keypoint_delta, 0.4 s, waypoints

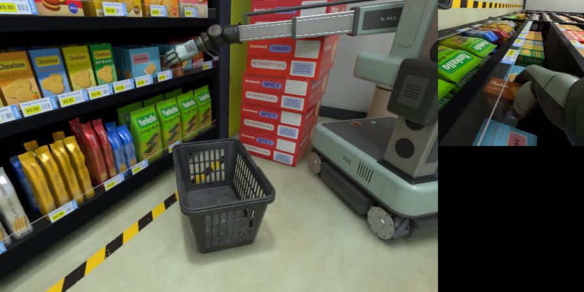R -211 173 1155, -71 50 50, -58 0 -82, 41, tips 15 16 125, 21 71 126, 4 73 126, -13 72 122. Camera 707, 0 46 89, 100 0 0

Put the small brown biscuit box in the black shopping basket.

R499475501490500485511500515t501515498i500495498m500495499r500497499
